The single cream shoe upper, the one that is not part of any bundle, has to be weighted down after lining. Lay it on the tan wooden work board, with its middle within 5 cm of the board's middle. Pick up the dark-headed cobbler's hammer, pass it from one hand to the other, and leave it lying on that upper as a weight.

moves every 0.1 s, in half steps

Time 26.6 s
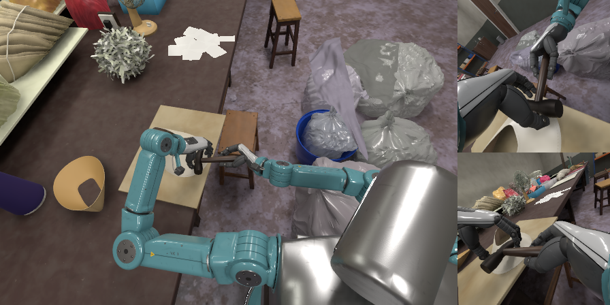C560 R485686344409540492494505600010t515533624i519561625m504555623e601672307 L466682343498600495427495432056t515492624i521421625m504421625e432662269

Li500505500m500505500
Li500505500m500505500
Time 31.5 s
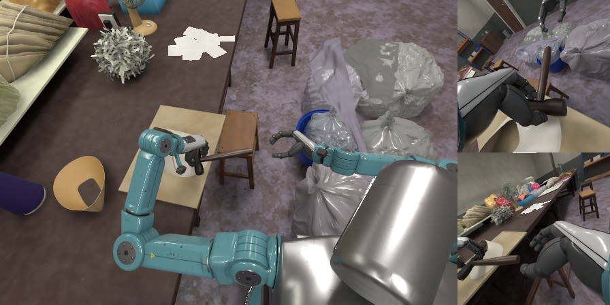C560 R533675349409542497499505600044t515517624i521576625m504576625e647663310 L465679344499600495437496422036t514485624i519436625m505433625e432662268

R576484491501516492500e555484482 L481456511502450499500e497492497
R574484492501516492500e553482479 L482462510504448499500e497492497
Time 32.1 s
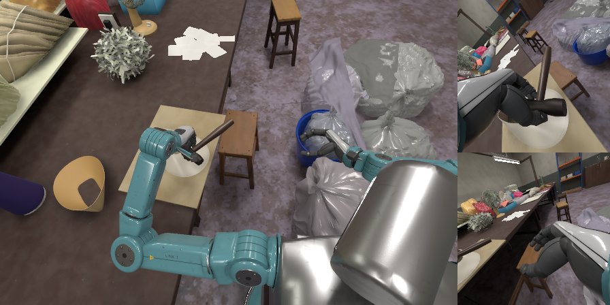C560 R557670347415550515518502598044t515517624i521576625m504576625e664657303 L459670347502600499488499401036t514485624i519436625m505433625e431661268

R569484492502514493500 L482488510504450499500
R543490495500510494500 L482490510503450500500
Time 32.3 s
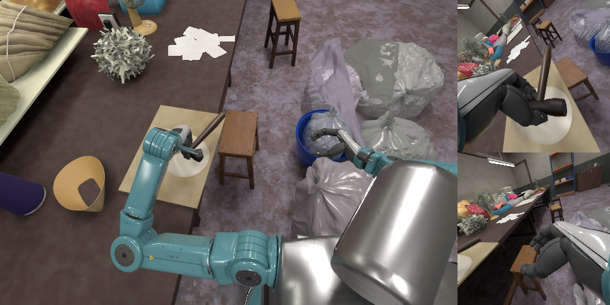C560 R565668346417552520523500597044t515517624i521576625m504576625e669655300 L457669348502600501506500400036t514485624i519436625m505433625e431660268

R516496497 L482492510502448499500
L482494510503448497500
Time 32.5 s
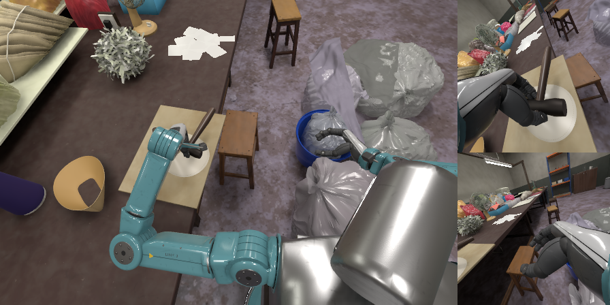C560 R567668346418553521525500597044t515517624i521576625m504576625e670655299 L455669349502600502525501403036t514485624i519436625m505433625e431658269

L482496510504450499500
L484494509503450500500
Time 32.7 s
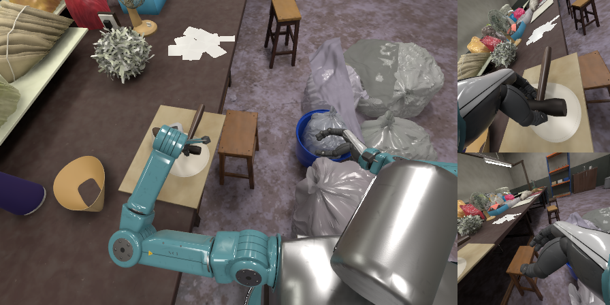C560 R567668346418553521525500597044t515517624i521576625m504576625e671655299 L453669350502600503542502409036t514485624i519436625m505433625e431657270

L484494509503450500500
L484494509503448500500
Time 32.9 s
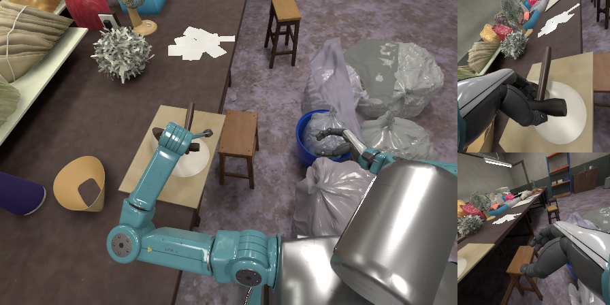C560 R567668346418553521525500597044t515517624i521576625m504576625e670655299 L451668351501600504558503419036t514485624i519436625m505433625e431654273

L484494509504448499500
L482496510504450499500
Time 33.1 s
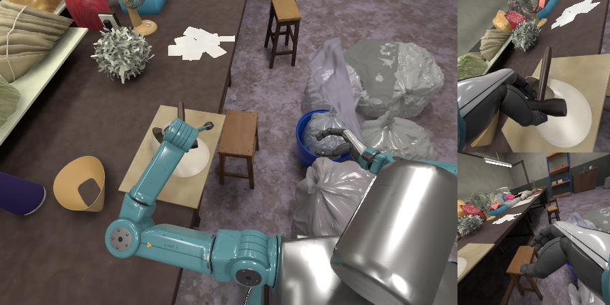C560 R567668346418553521525500597044t515517624i521576625m504576625e670655299 L449668352501600506573504431036t514485624i519436625m505433625e431650275

L482496510503450497500
L484496509502452499500
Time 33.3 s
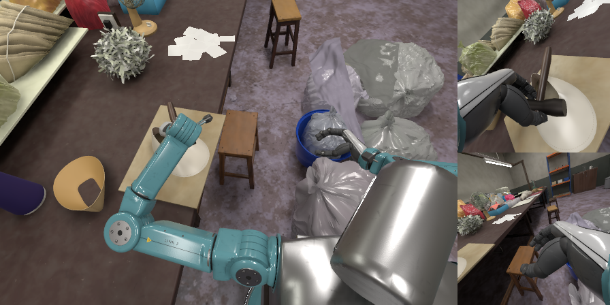C560 R567668346418553521525500597044t515517624i521576625m504576625e670655299 L447668353500600507584504446036t514485624i519436625m505433625e432647278

L486498509503454500500
L486504509504456502500
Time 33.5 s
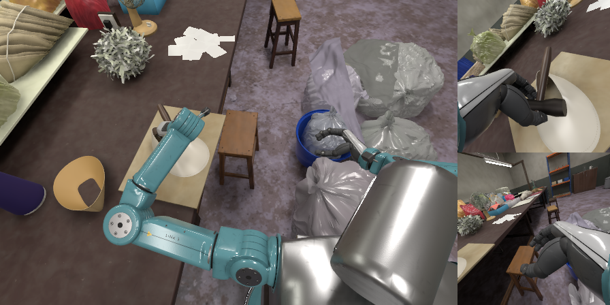C560 R567668346418553521525500597044t515517624i521576625m504576625e670655299 L446668354499600508592504461036t514485624i519436625m505433625e433643281

L488512507504462502500
L491526505504472502500
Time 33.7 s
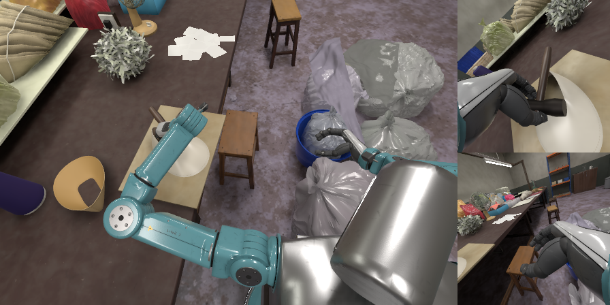C560 R567668346418553521525500597044t515517624i521576625m504576625e670655299 L444670355497600509597505475036t514485624i519436625m505433625e434640283

L496540501504484502500t500469492i502515495
L499552498505494503500
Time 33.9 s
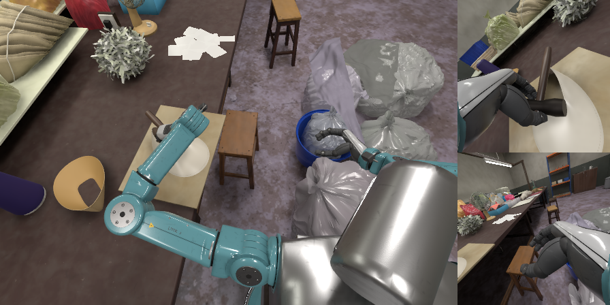C560 R567668346418553521525500597044t515517624i521576625m504576625e670655299 L444674356496599510598506481036t514485624i520436625m505433625e434640284

L502558499505498503500
L502554499
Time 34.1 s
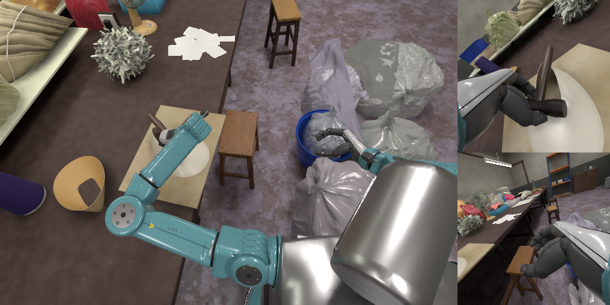C560 R567668346418553521525500597044t515517624i521576625m504576625e670655299 L444681356495599512598507482036t513485624i521436625m505432625e433642283

L502548499503500500500t501469492i500514495m499515494
L500538497t504465491i499519493m499515495
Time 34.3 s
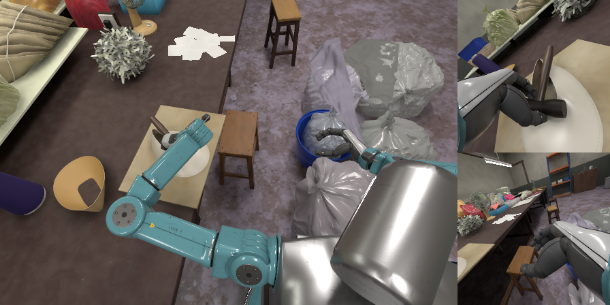C560 R567668346418553521525500597044t515517624i521576625m504576625e670655299 L444686356494599513598508482036t513485624i521436625m505432625e433644283

L500530500i499521493m499516495
L500516500500500500500
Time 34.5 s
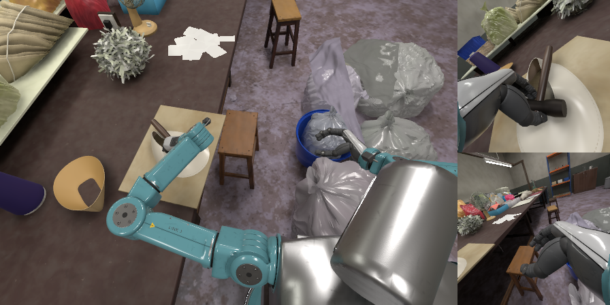C560 R567668346418553521525500597044t515517624i521576625m504576625e670655299 L444690356494599513598508482036t514485624i520437625m505432626e433644282

hold
Lt504464490i501521492m500517494
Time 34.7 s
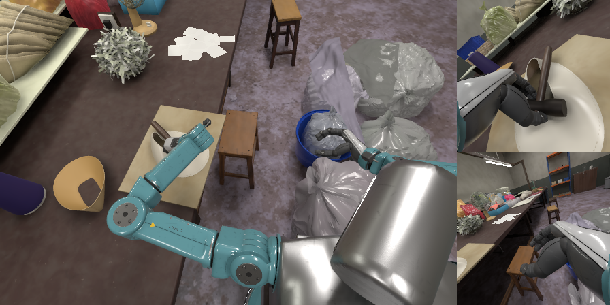C560 R567668346418553521525500597044t515517624i521576625m504576625e670655299 L444691356494599513598508482035t514486624i519437625m505433626e433644282

hold
hold
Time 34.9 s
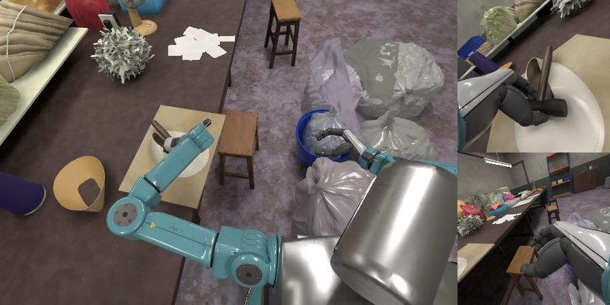C560 R567668346418553521525500597044t515517624i521576625m504576625e670655299 L444691356494599513598508482035t515486624i521437625m506433626e433644282

hold
L500504500t503464490i499520492m499514495
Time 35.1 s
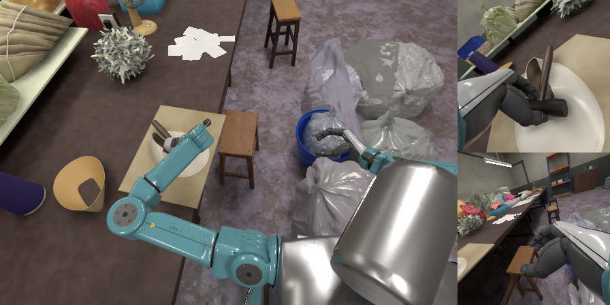C560 R567668346418553521525500597044t515517624i521576625m504576625e670655299 L444691355494599513598508482036t515486624i521437625m506433626e433644282

L500508500t502475495i499509497m499507497
L500506500t501494499i500489500m499491499
